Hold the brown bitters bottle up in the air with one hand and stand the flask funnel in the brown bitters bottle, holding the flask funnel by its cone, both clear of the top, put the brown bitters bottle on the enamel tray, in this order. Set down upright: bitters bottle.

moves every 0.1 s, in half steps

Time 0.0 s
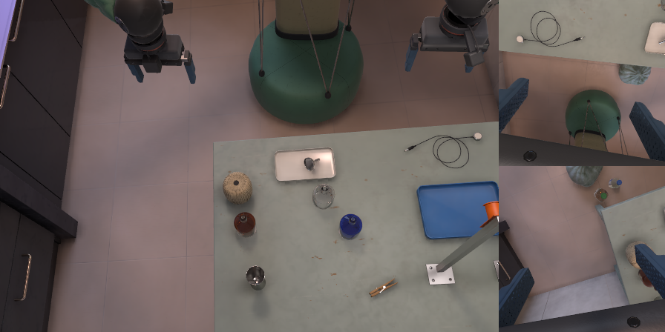C566 R436721406500600500600500492110e354681502 L582713400500600500400500508110e681676477

R500498502 L500498502
R504498498500504496500 L496498500500502500500
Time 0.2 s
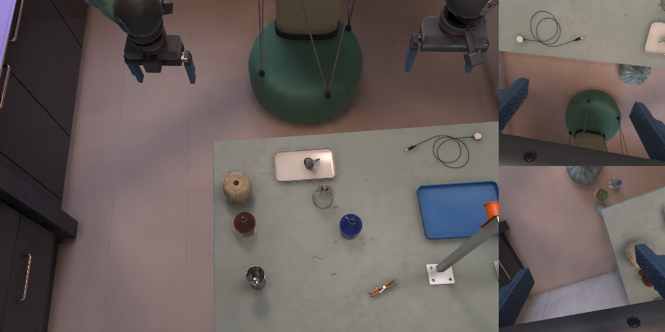C566 R436721406500600500600500492110e354681502 L582713400500600500400500508110e681676477

R507498487501510492500 L488498499498506500460
R513506470502520482500 L471508497498512502460
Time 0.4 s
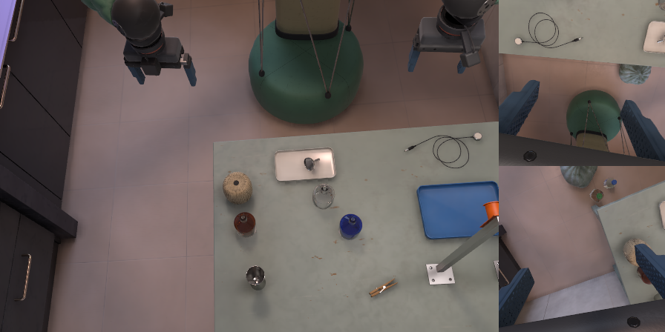C566 R437721404505600501599496487110e354682502 L580713400500600499401500511078e681676476

R523518451503534471466 L453522491498520502461
R530532430508546461500 L432542488498528504500
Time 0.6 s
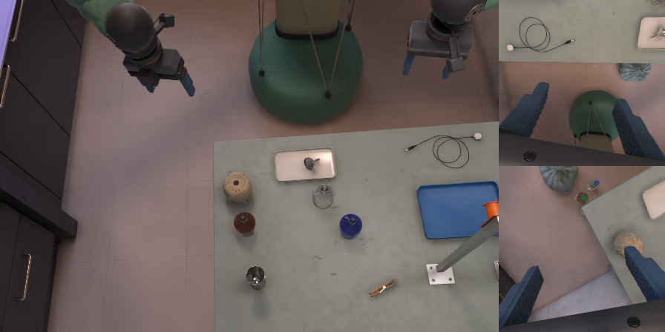C566 R440723398517599501595484472078e355684500 L574717399499600499402499520062e678677473

R536546413514556450500 L418558485496534504500e448524448
R538556409520558445500 L416572484494536505500e446530448
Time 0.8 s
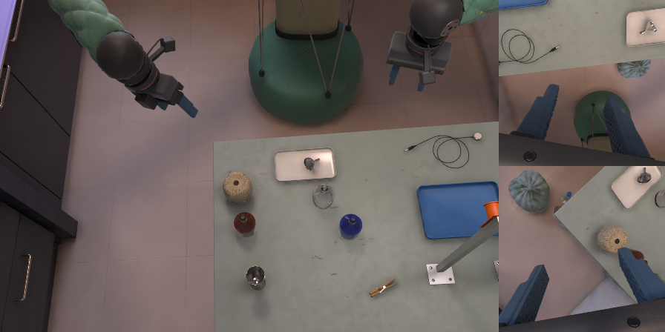C566 R444729388535593502582470452076e357690496 L565724396497600498405498532050e673679468

R540562407526558445500 L414580484494538505500e441538446
R540564407532556444500 L412586484494538505500e439546447
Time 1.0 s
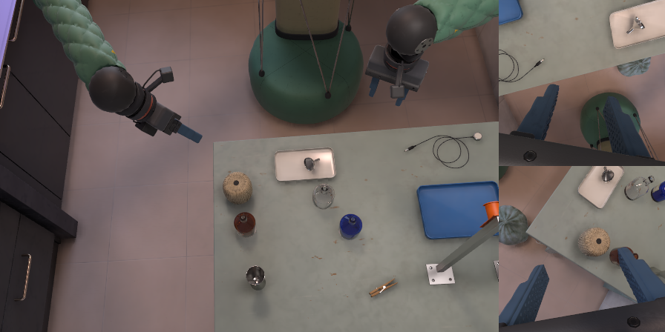C566 R448737377554584502563461432076e361697491 L555734394495600497411497546050e668683463

R540564407536552446500 L414586484493536505500e433546447
R540564407542548445500 L414588486492538503500e432550450
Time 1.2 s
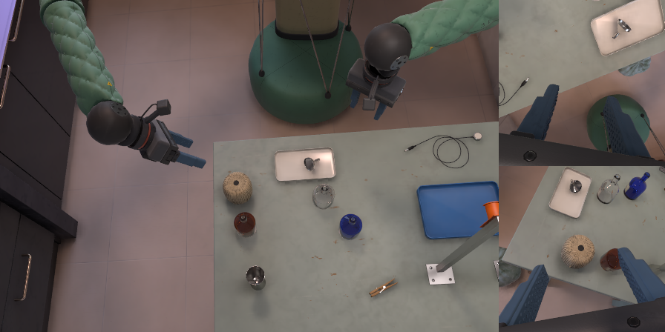C566 R452744367570571502541462417076e365705486 L546744392494600496418497557050e662687458

R538562409546542446500 L416586486492538503500e430554452
R536562411548538448500 L418588485493536505500e430552456
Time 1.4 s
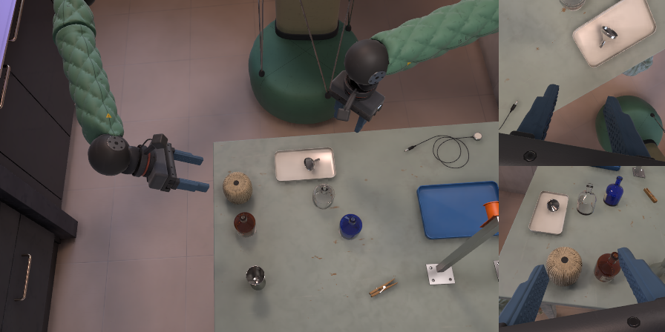C566 R455751357583555502521472406076e372714480 L536753390492600494427498569050e655691453

R533564420545530453500 L428588486493530505500
R527564436538522461500 L443586491494524503500
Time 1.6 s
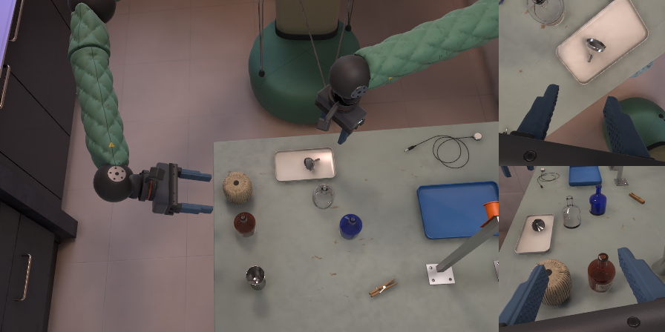C566 R458758348591540502508486401076e381723474 L528763389490599493435499576050e649696450

R521558453531514470500 L457580493496520502500
R515550470520508480500 L473566495496514502500e462540482
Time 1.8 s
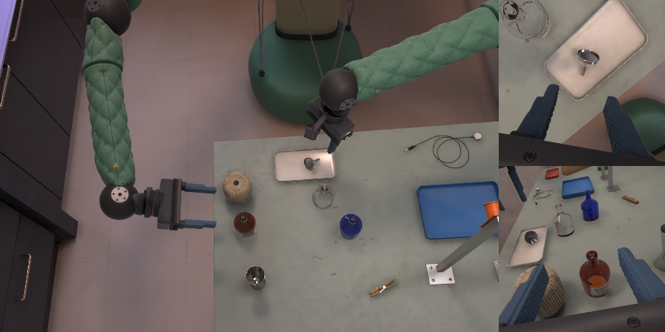C566 R460765343595531502503496400076e390730469 L524772388489599493441499580050e644702447

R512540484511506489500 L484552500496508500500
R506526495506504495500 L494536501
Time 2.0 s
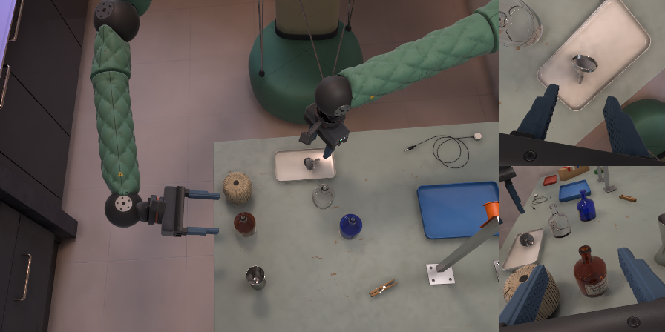C566 R460768342596528501501499400076e394734468 L523776387489599492442500582050e642704446

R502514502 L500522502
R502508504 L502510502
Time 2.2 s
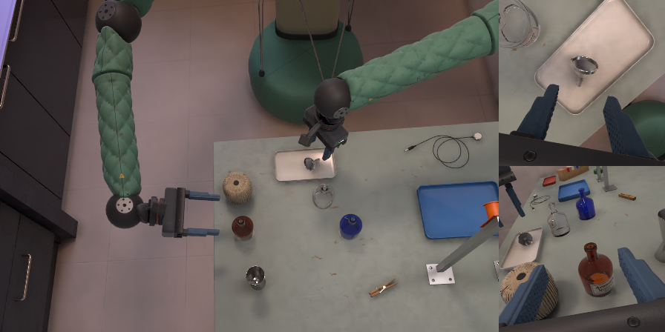C566 R460771342596528501501500400076e395735467 L522780387489599492442500582050e642705446

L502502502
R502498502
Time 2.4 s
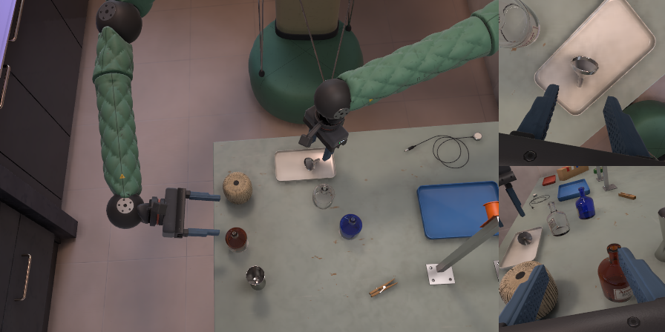C566 R460771342596528501501500400076e396735467 L522780387489599492442500582050e642706446

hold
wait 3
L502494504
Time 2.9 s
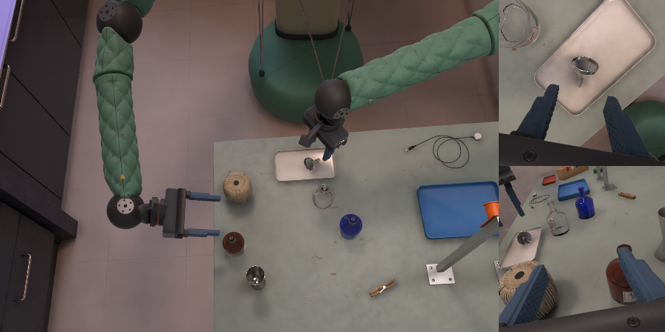C566 R461771341596528501501500400076e396735467 L523780387489599492442500582050e642706446

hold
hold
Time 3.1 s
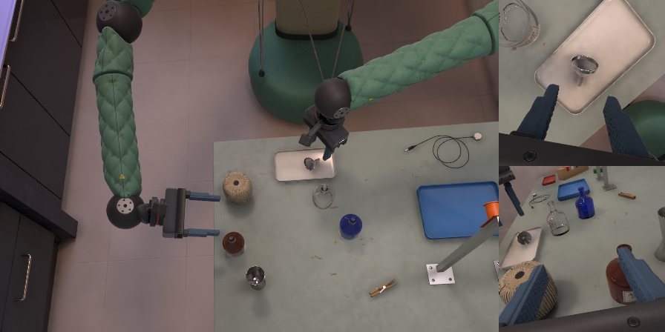C566 R460771341596528501501500400076e396735467 L523779388489599492442500582050e642706446

L502496502
hold
R502496500500502500500 L500498502
R493496489500512500500e523500487 L498508498
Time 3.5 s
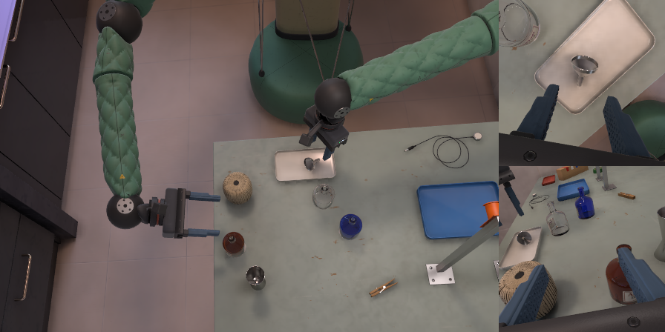C566 R460771341596528500500500400076e396735467 L523779388489599492442500582050e642706446

R485496476500524500500e510502497 L493518495
R484506464500534500500e505514506 L489528493
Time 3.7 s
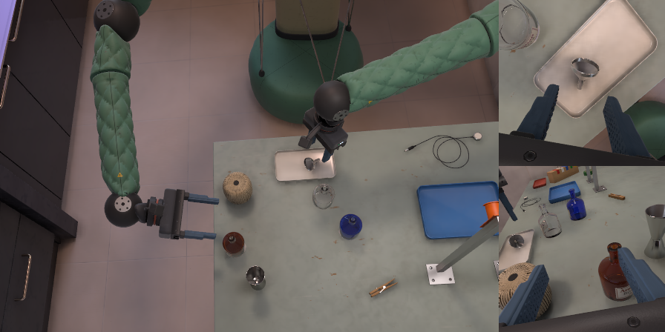C566 R459771339596528495495500400076e393735469 L522781387489599492442500582050e641706446

R491520459500538500500e508524503 L487536491500500502500
R512536464500528500500e533530490 L487538491
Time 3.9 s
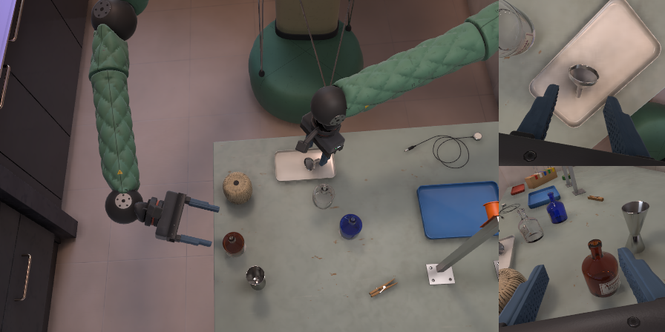C566 R457774334594527479478500402076e391737471 L520786386489599492442500582050e639709445

R537550476500514500500e560534475 L489534491
R560558481e582534464 L491528493
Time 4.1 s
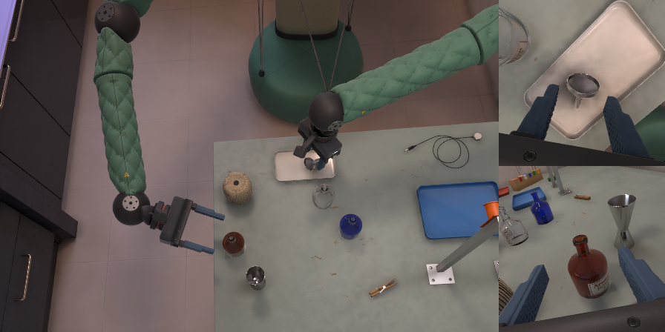C566 R461779331593527474473501404076e394740470 L519790384488599492442500582050e637711445

R563552485 L494522497
R549532492 L494512499
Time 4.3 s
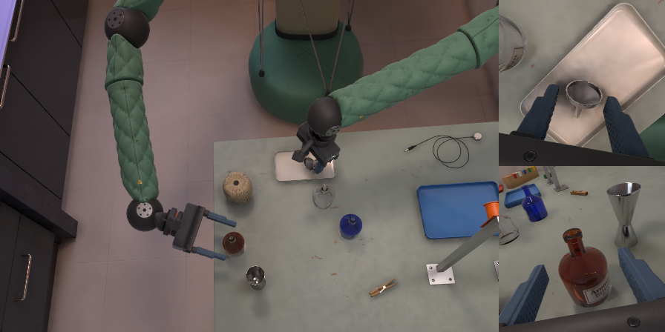C566 R468785328593527474473501404076e400742467 L518793384488599492442499582050e636712444

R530514497498500500460 L498506500500498500481
R512498499498502500460 L500498500
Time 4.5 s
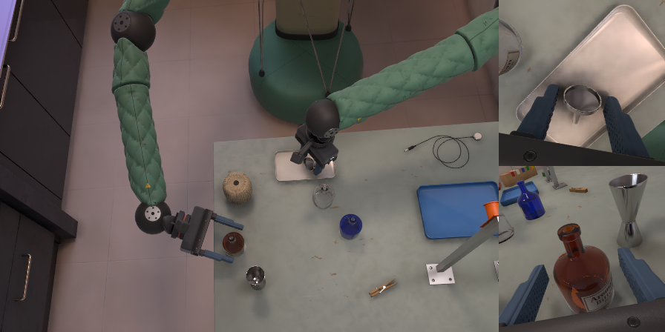C566 R470788328593527474473500404072e403744466 L517794383488599493442499581046e635713444

R506496503500502500460
R500496504500500500460
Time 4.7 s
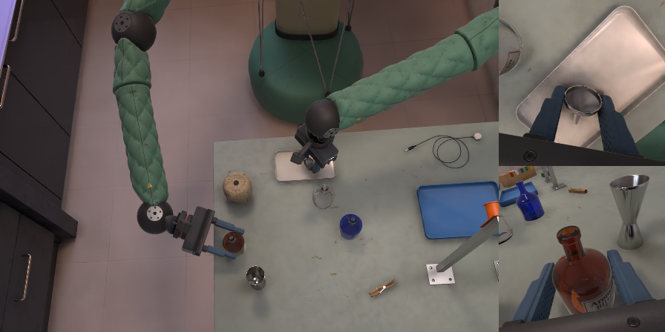C566 R471788328592527473472500404054e403744466 L517794383488599492442499581036e635713444

R500496502500500500490
R502496502500500502490 L500498502500500500491
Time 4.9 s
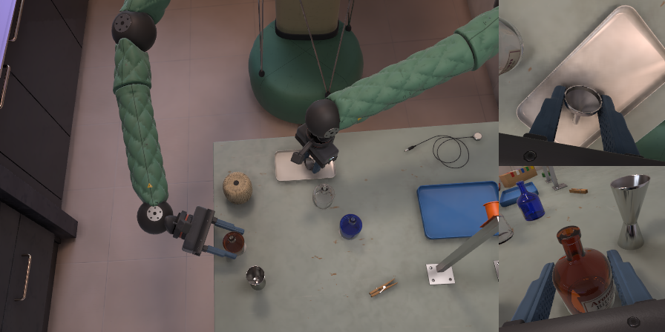C566 R471788328592527473472500404054e403744466 L517794383488599492442499581036e635713444

R502496502500500502490
R500496504500500500500
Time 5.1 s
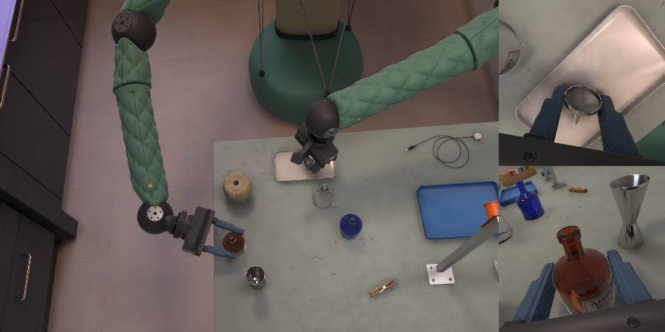C566 R471788327592528473472500404054e403744466 L517794383488599493442499581036e635713444

R500496504 L502496502
hold
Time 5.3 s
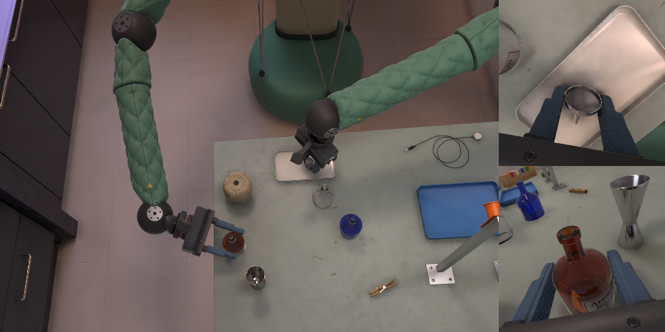C566 R471788328592527473472500404054e403744466 L517794383488599493442499581036e635713444

hold
hold
R504478504 L502474502
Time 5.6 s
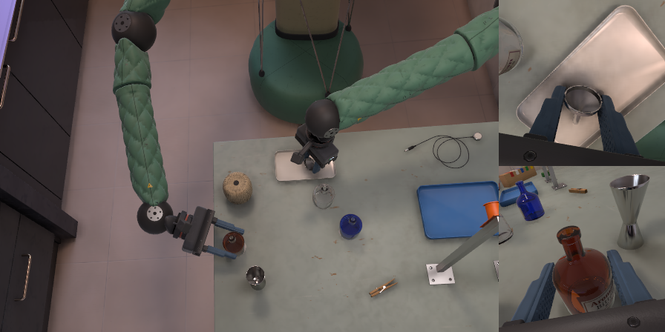C566 R471788328592527473472500404054e403744466 L517794383488599492442499581036e635713444

R509456509 L502448502498502502500
R524428529 L500420502493504507500
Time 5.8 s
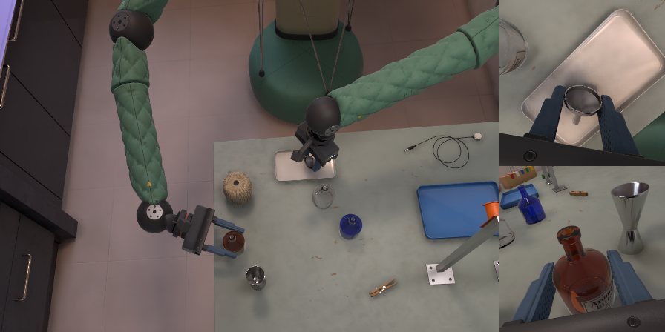C566 R472784328592527473472500404054e401742467 L517789383488599492442499581036e636711444

R540412554 L500404504488508518500e527476509
R564404579 L500400502480514533500
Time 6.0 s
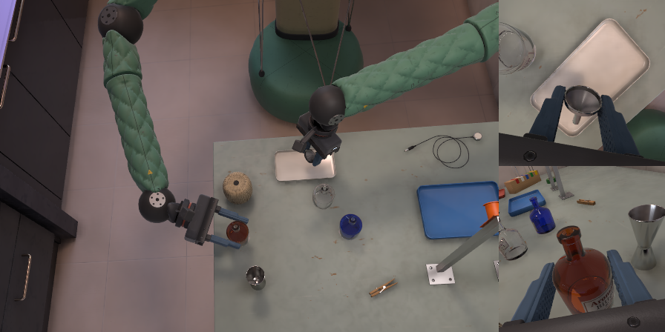C566 R476775333592528473472500404054e393739471 L517779383482598488444500583036e640707446

R582408599e445468527 L502402502473518545500
R593426610500496500500e457474525 L500406502470522556500
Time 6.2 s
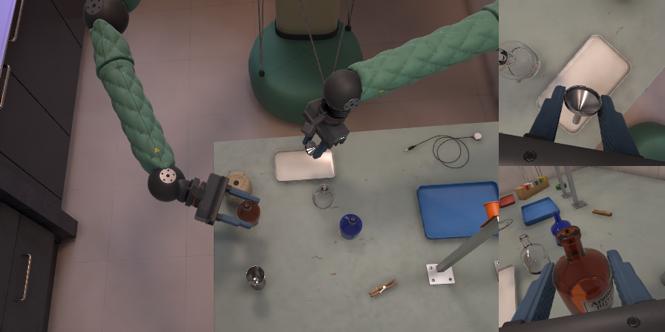C566 R485765344592528472471500404054e384735475 L517768383466592480450500587036e650707451

R594450612e468484522 L500406502471524562500
R593476610e478494517 L500408504473524564500
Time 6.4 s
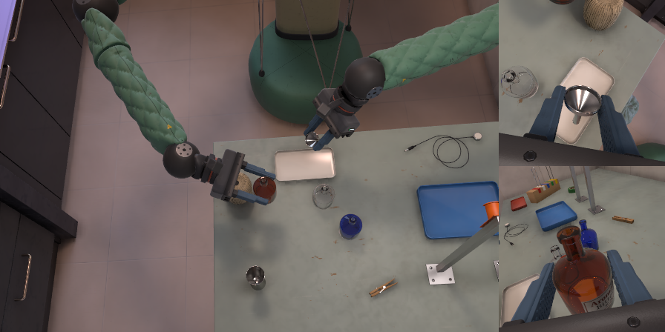C566 R495760356592528473472500404054e378732479 L517758384445579475458500591036e660711457

R589492606502498498500e485498512 L501404506473524565500
R582498599 L495404507475524565500
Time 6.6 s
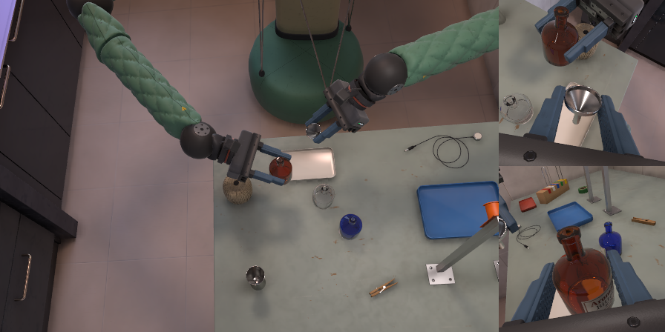C566 R504759367593527474473500404054e375730481 L517748384426562474467500594036e667717463

R566496585 L491412505481522561500
R552496566 L484436502487516548500
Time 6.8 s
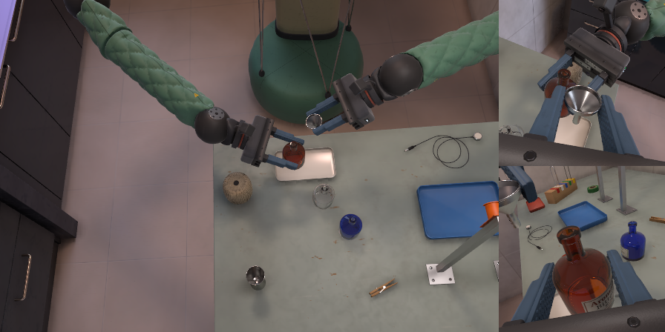C566 R511759376593527474473501404054e374729482 L516738385413543477475501597036e670725467

R540498552 L478458501492512537500
R524496529 L478488499494506521500
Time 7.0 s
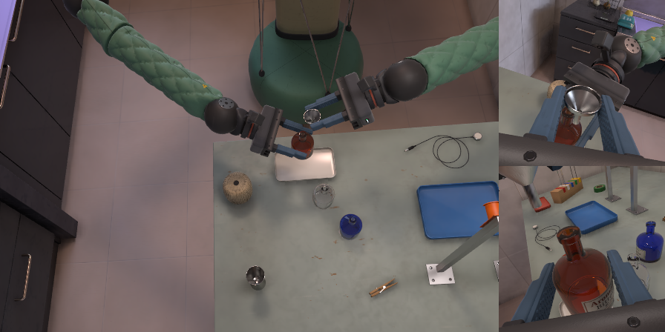C566 R516759382593527474473501404054e373728482 L514733385407530480479500598036e668733468

R512498519 L482510498497502508500
L488512501
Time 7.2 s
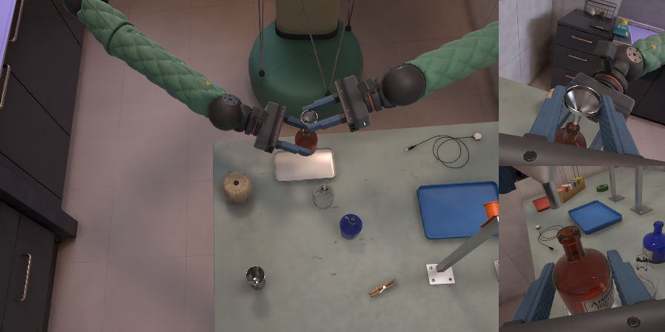C566 R518759383593527475473501404054e373728482 L513735384405526480480501598036e667737468

L494506503
R500494502
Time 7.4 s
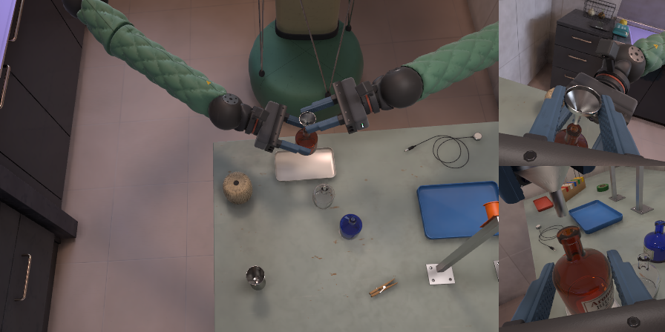C566 R518759384593527475473501404054e373728482 L512736384405526481480501598036e666738468

L500500504
Le489506495
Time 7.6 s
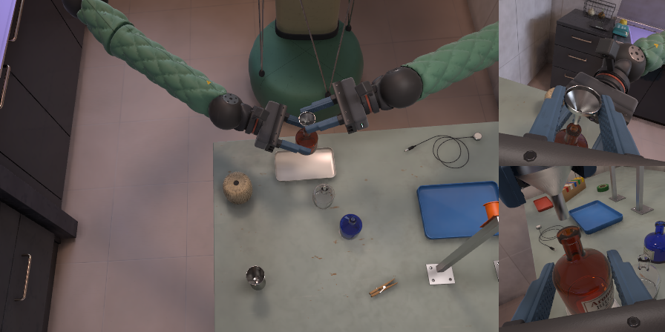C566 R518759384593527475473501404054e373727482 L512736384405526481480501598036e666738468

L500498502
hold
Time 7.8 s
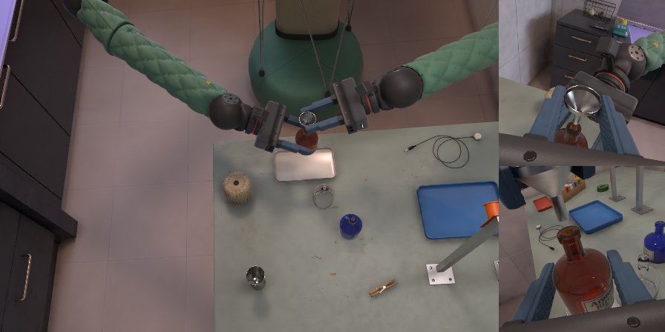C566 R518759384593527475473501404054e373727482 L512736384405526481480501598036e666738468

hold
hold
R500494504
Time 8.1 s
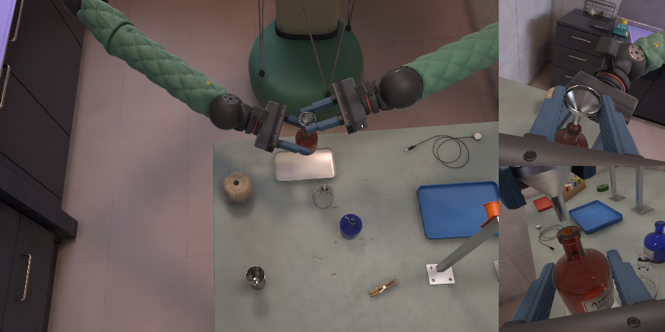C566 R518759384593527475473501404054e373727482 L512736384405526481480501598036e666738468

hold
R498494504
